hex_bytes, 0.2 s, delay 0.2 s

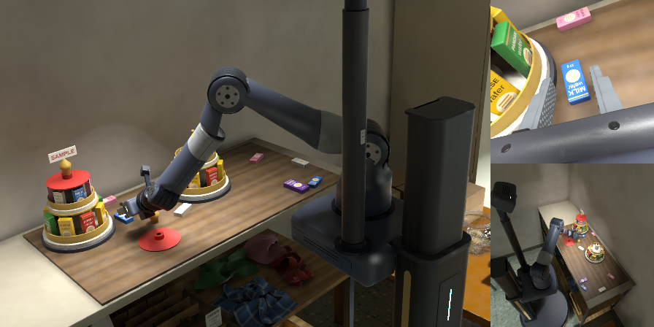R -395 832 1538, -60 49 63, 73 3 68, 40. Base. Camera 890, -3 42 91, 100 6 0

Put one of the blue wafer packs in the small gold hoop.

800800800800800800A1F800800800
